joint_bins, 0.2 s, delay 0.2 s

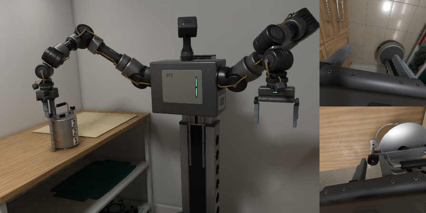R joints -28 137 1 94 -51 38 22, 464 -565 1046, 0 1 -100, -99 -15 0, 33. L joints -27 132 25 105 -70 33 130, 452 476 1082, 0 0 -100, 0 -100 0, 110. Torso joints 694. Base. Camera 1528 587 1368, -87 -45 -21, -45 89 -4

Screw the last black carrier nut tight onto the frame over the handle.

128 129 127 128 129 129 42 75 128 128 128 128 128 128 128 255 127 128 128 128
